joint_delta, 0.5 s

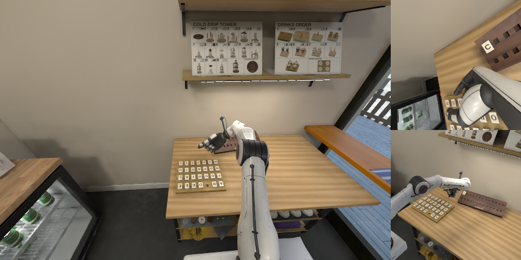R joints 15 59 56 22 91 -8, 771 58 153, -30 92 -25, 61 -2 -79, 24, tips 21 35 177, 21 99 178, 9 62 105, -14 57 94, -30 56 85. Torso joints 520. Base. Camera 31 149 805, 82 -6 -57, -7 -100 0

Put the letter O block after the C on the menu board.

R465521433223703894499t500499500i500499500m500501500r500500499l500500500 B500500500
